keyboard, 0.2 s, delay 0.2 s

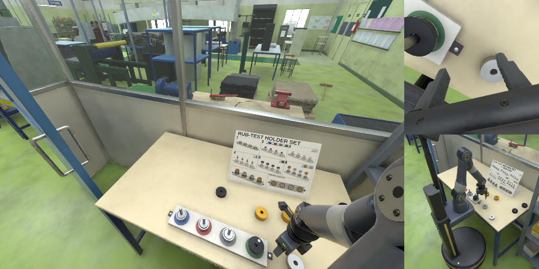R 302 661 189, -1 100 0, 88 1 48, 70. Base. Camera 753, 0 61 80, 100 0 0

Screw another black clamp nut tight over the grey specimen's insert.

> d51 f8 w3 e7
